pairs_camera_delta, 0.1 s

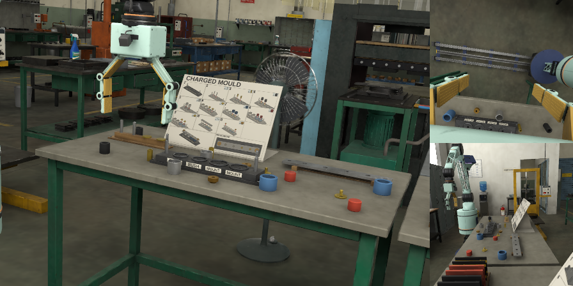R -209 -66 1339, -8 97 23, -90 -17 41, 176. Base. Camera 481, 8 -97 -23

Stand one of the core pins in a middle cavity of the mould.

position x=-4 y=-2 z=+26 rotation rx=+0.3 ry=-3.4 rz=-0.8 grip=-15
